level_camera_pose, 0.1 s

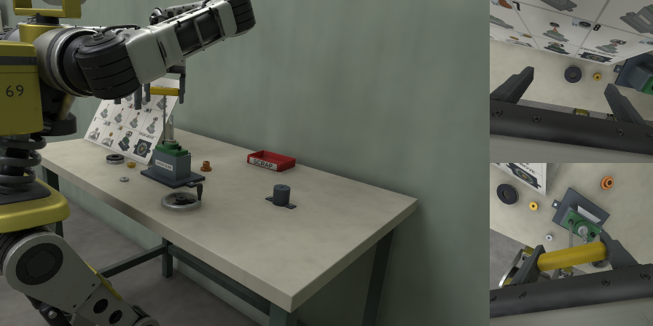R -219 157 1079, 0 100 1, 100 0 4, 83. L -372 203 1232, 0 100 0, 75 0 -66, 110. Base. Camera 388, 2 30 95, 100 -6 0
R445539520500600501600500504083 L407551558500600500575500434110 B500500500

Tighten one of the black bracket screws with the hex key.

R445541519500600501600500504074
